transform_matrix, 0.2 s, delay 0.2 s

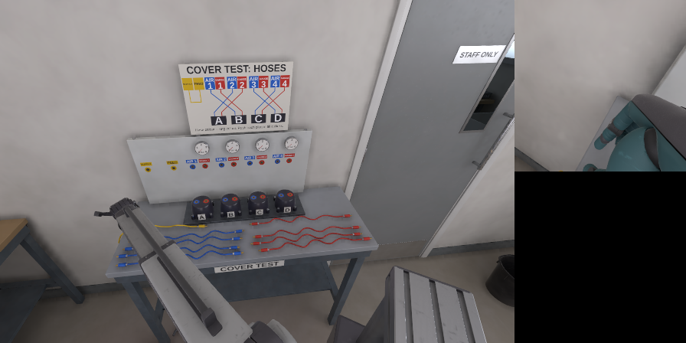R 847 -290 904, 27 20 -94, 61 -79 1, 6, tips 15 30 122, 15 66 123, 6 36 86, -8 31 78, -18 32 70. Base. Head -64 35. Camera -8 91 1696, 35 -74 -58, -90 -43 0
matrix: 0.744 0.610 0.272 0.847 0.577 -0.792 0.200 -0.290 0.338 0.008 -0.941 0.904; gripper: 0.006; thumb: 0.015 0.030 0.122; index: 0.015 0.066 0.123; middle: 0.006 0.036 0.086; ring: -0.008 0.031 0.078; little: -0.018 0.032 0.070
base: 0.000 0.000 0.000
head: -1.123 0.615

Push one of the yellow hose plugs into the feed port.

matrix: 0.699 0.678 0.226 0.846 0.646 -0.735 0.208 -0.284 0.307 0.001 -0.952 0.900; gripper: 0.007; thumb: 0.015 0.029 0.122; little: -0.017 0.032 0.070
